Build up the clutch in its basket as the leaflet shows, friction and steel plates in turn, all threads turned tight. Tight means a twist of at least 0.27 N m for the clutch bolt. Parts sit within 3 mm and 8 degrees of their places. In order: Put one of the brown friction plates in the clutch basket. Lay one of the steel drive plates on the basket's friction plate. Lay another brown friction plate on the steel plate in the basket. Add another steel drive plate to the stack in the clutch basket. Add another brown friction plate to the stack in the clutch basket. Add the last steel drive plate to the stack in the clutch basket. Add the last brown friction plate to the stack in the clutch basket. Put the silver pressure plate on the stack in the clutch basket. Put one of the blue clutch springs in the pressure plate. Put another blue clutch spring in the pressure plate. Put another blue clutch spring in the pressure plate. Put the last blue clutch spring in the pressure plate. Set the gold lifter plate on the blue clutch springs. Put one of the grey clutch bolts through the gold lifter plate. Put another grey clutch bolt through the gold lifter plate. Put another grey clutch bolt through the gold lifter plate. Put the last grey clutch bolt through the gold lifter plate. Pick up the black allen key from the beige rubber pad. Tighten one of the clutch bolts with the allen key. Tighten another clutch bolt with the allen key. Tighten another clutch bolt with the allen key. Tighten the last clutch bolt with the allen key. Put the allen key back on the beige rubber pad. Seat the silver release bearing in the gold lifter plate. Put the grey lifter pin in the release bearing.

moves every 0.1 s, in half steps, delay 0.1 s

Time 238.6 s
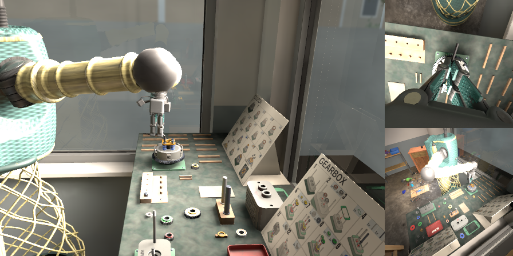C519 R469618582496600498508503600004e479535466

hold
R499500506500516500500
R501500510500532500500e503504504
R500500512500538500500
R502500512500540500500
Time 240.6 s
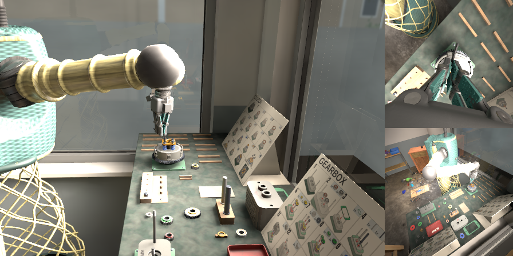C519 R473618588495600502582503558004e481533470

R509500505498534500500e502504502
R509500505498538498500
R511500506500538498500
R512500504500540498500
R512500504498538498500
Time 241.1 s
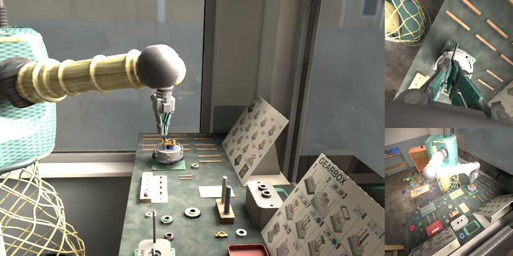C519 R475618589496600503594503534004e481533470

R508500503498522500500
hold
R500500500500502498500
hold
hold
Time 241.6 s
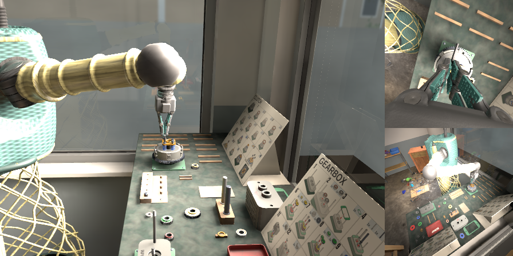C519 R476618589497600503598503518004e481532471

R506500501500518500500
R510500501498534500500e502504500
R512500500498538500500
R512500500500536500500
R508500499500524498500
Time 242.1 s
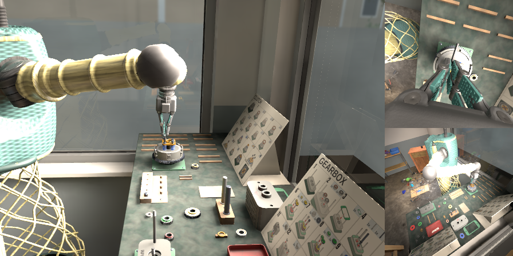C519 R478618589497600504600503499004e481533470

hold
hold
R506500499498518500500
R510500497498534500500
R511500495498538498500e499502496
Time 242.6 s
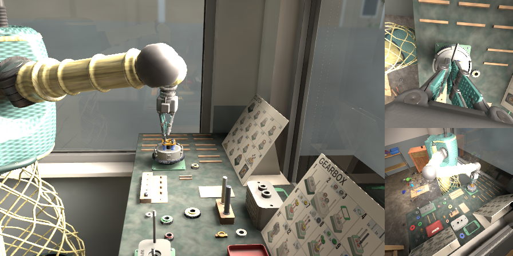C519 R479618589498600504599503484004e480532470

R513500496498540498500
R513502496498534498500
hold
hold
R510502497498502498500
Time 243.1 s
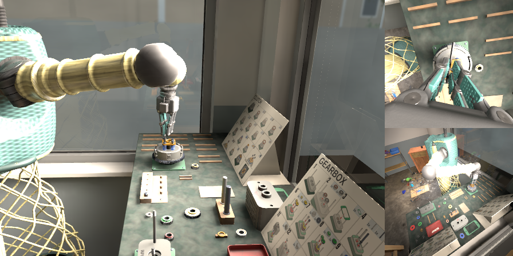C519 R479618589498600505594503466010e480532469

R508500499498492498500
R504500501498488498500
R500500500500486498500
R498500500500484498500
R496498499498482500500e502504502
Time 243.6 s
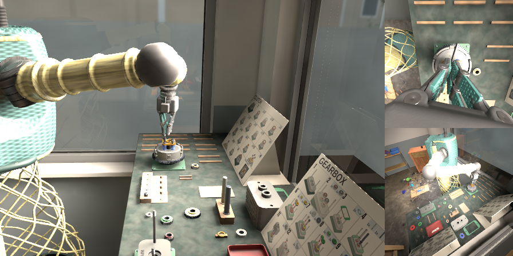C519 R479618589498600505598503481004e480532470

R496492499498490500500
R498484500498494500500
R498480498500486500500
R496484497500472500500
R495492493500454500500
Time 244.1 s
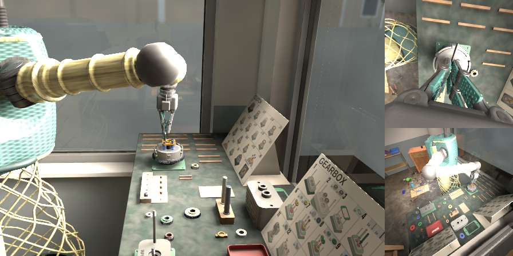C519 R478615589498600504600503494004e480531469

R493498489500436500500e497508490
R492500487500428500500e498512488
R491500489502426500500e497510492
R493498491502424500500e497506492
R493500489500424500500e499508496
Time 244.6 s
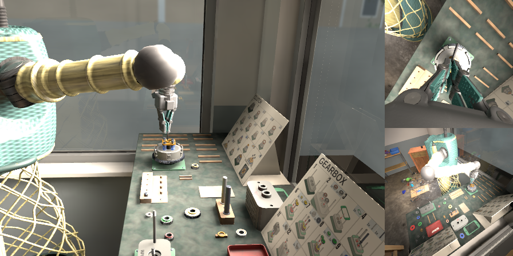C519 R477615586496600502586502551004e479533467

R492500487500424500500e497506492
R492500487500424502500e497502492
R494500487500424502500e499504496
R493502489500426500500e499506494
R493500491500438500500e499504496
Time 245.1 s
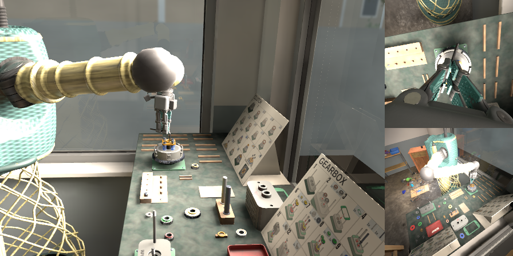C519 R475615582495600499530503595004e478534465

R495498493500452500500e499502496
R496498497500470500500
R498500500500488500500
hold
hold
